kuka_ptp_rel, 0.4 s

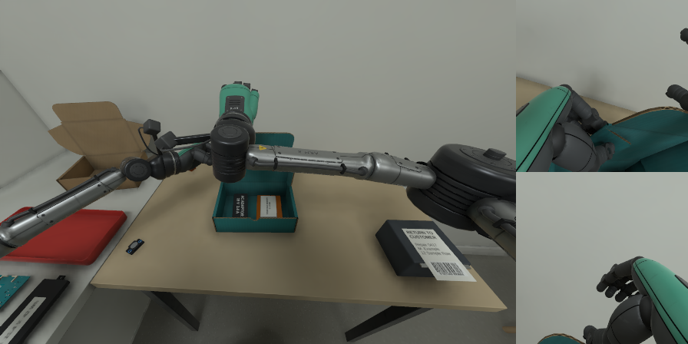R joints 95 19 -83 110 -6 -90 84, 591 55 297, 82 0 -57, 57 0 82, 48, tips 15 17 124, 21 79 126, 4 79 125, -13 80 122, -27 82 110. L joints 55 58 -50 107 89 -24 57, 580 84 169, 4 -94 -34, -100 -5 1, 2, tips 14 -32 123, 21 -47 125, 5 -50 124, -12 -55 120, -28 -87 110. Torso joints 196. Base. Head 0 29. Camera 171 0 454, 77 0 -63, 0 -100 0

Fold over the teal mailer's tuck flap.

R: PTP_REL {A1 -0.27, A2 0.05, A3 0.73, A4 3.21, A5 3.75, A6 -3.50, A7 -0.85}
R: GRIP(52.5)
R: SET_thumb({thumb_x 0.2, thumb_y -1.0, thumb_z 0.1})
L: PTP_REL {A1 -0.05, A2 0.01, A3 0.01, A4 -0.02, A5 0.09, A6 0.02, A7 -0.10}
L: GRIP(0.0)
L: SET_index({index_x -0.1, index_y -1.3, index_z 0.3})
L: SET_ring({ring_x 0.8, ring_y 1.1, ring_z 0.0})
